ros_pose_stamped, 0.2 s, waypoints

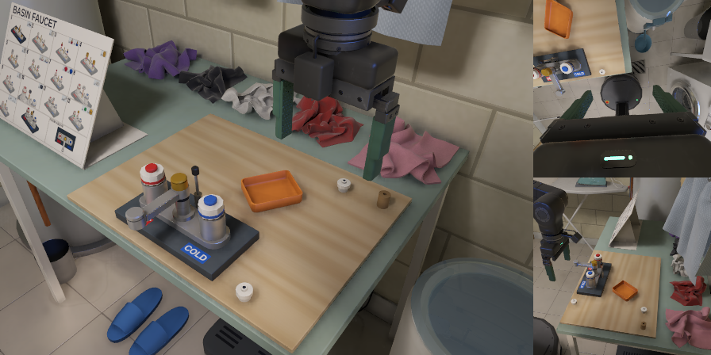R 507 -53 342, 0 0 -100, 0 -100 0, 110. Base. Camera 152 -278 619, 59 52 -61, 66 -75 1
pose: {position: {x: 0.5071, y: -0.0531, z: 0.3420}, orientation: {x: 1.000, y: 0.000, z: -0.002, w: 0.000}}
gripper: {position: 0.1100}
base: {forward: 0.0000, left: 0.0000, turn_left: 0.000}

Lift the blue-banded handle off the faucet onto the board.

pose: {position: {x: 0.5056, y: -0.0525, z: 0.3429}, orientation: {x: 1.000, y: 0.000, z: 0.000, w: 0.000}}
base: {forward: 0.0247, left: 0.0056, turn_left: 0.000}
